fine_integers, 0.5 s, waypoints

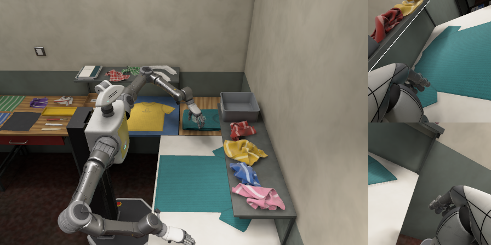R 474 -514 144, 19 12 -97, 97 -20 16, 104, tips 9 -10 133, 25 112 135, 7 113 135, -11 113 131. L 549 370 223, 0 0 -100, -71 70 0, 104, tips 9 10 133, 25 -112 135, 6 -113 135, -11 -113 131. Base. Camera 502 -1286 1485, -1 80 -61, 100 2 0
47445,-51364,14372,23870,19696,3529,10370,876,-1000,13306,2489,11228,13491,651,11270,13534,-1138,11311,13134,54877,36966,22329,12061,-28974,6,10370,875,1006,13304,2485,-11235,13488,646,-11263,13531,-1136,-11318,13132,0,0,0

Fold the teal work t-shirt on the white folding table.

54738,-35543,11356,24121,21187,6944,10370,877,-993,13308,2491,11221,13493,655,11266,13535,-1140,11305,13136,54891,36975,22306,12060,-28970,17,10370,877,986,13311,2493,-11248,13484,648,-11251,13532,-1141,-11329,13127,0,-1,4
